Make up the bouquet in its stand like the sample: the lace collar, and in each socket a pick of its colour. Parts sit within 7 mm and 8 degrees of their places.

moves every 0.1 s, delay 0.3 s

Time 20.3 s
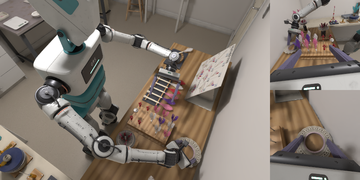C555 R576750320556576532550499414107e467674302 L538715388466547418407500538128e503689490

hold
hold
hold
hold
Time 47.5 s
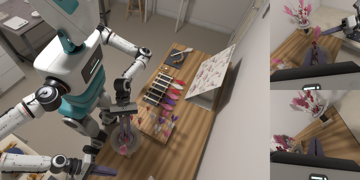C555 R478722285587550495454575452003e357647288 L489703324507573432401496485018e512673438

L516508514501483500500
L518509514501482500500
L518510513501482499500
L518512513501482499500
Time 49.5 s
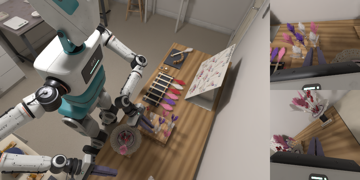C555 R478722285587550495454575452003e357647288 L525733344562575475463500407018e505686433

L502502499
L507507497
L510512496500500499500
L511513495
L509510496
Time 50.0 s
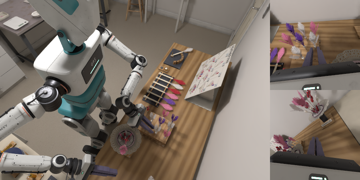C555 R478722285587550495454575452003e357647288 L526734344562575475463500407018e504686433

L504505498
hold
L500500500
L501500501500500500491
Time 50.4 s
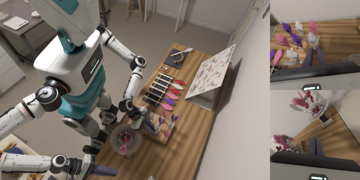C555 R478722285587550495454575452003e357647288 L531738342562574475463500407018e504687432

hold
L500500500
hold
L500497500
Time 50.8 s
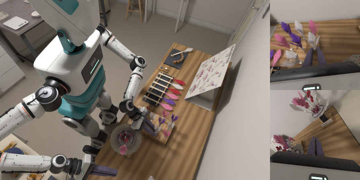C555 R478722285587550495454575452003e357647288 L531739342562574475462500407018e504687433

L500488500500500500497
L500480500
L499475500500502501500e507487501
L500472499500505503500e510484505
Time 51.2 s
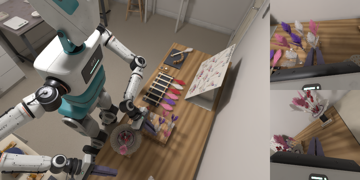C555 R478722285587550495454575452003e357647288 L531737342562574475462500407011e504687433

L500470499500509505500e512484510
L498469499500513506500
L495469497500515507500
L491473494500516508500
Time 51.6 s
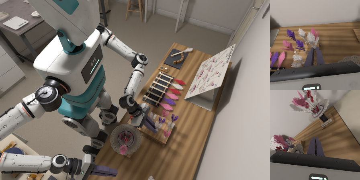C555 R477722285587550495454575452003e357647288 L530726342559576471458499409011e508681435

L486478491500516508500
L482482488500516508500
L479485486500516508500
L477488486500516508500
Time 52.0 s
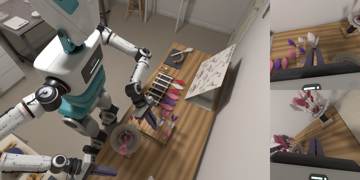C555 R478722285587550495454575452003e357647288 L527713340542581460438493422011e512675439

L477488486500516508500
L477488485499517509500
L477488486499516509500
L477488486500516508500
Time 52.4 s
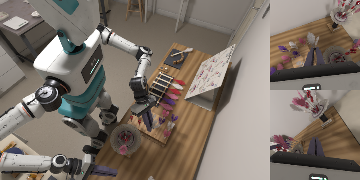C555 R478722285587550495454575452003e357647288 L518707334521585452422485439011e512672437

L478488486500516507500
L479490486499514507500
L483495486499511506500
L488501486500508504500
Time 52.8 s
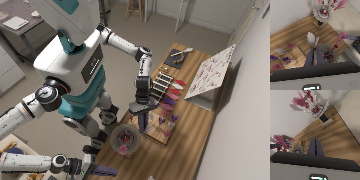C555 R478722285587550495454575452003e357647288 L508702328497586449412474460011e510670431

L493506487500505502500
L496508490
L499506495
hold
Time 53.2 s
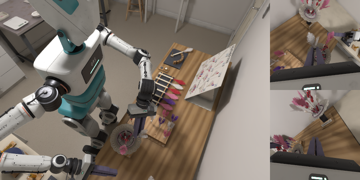C555 R478722285587550495454575452003e357647288 L501700322483585451409467474011e507669425

L500500500500500500500
hold
hold
L499502500
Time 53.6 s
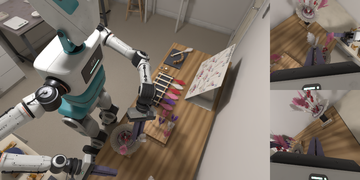C555 R478722285587550495454575452003e357647288 L501702320482585451409466475011e507670424

L499504501e502499502
L499505502
L499504502
L498505501
L498505501
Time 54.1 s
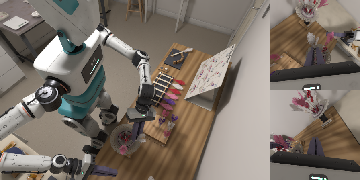C555 R478722285587550495454575452003e357647288 L500703320482585451409466475011e507670425

L498505501
L498505501
L498505501
L498505501
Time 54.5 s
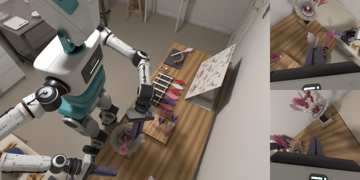C555 R478722285587550495454575452003e357647288 L499706321482585451409466475011e507671425

L497505501
L497504501
L498504501
L499504501
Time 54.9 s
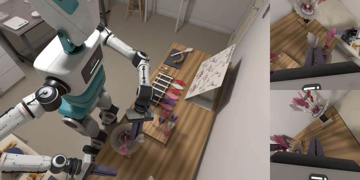C555 R478722285587550495454575452003e357647288 L498708321482585451409466475011e507673426

hold
L500501501
hold
hold
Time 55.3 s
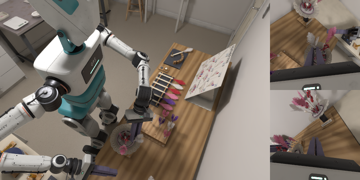C555 R478722285587550495454575452003e357647288 L498709321482585451409466475011e507674426

L500500500500500501507
hold
hold
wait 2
L501496502
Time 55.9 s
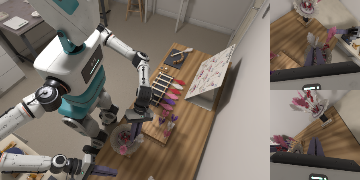C555 R478722285587550495454575452003e357647288 L498709321481585451410465475018e507674427

L502490506
L504486511500500499500
L505484516
L507490526498499497500
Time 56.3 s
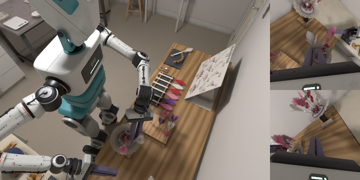C555 R478722285587550495454575452003e357647288 L498708322481585451410466475018e507674427

L510499537496499494500
L511505545495499492500
L512508548495499492500
L511510548495499492500
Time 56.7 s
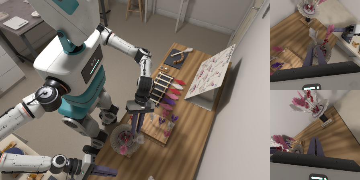C555 R478722285587550495454575452003e356647288 L501703334487584448408470475018e512675439

L511512547494499491500
L512515546494499491500
L512518546495499492500e486510562
L512520544495499492500
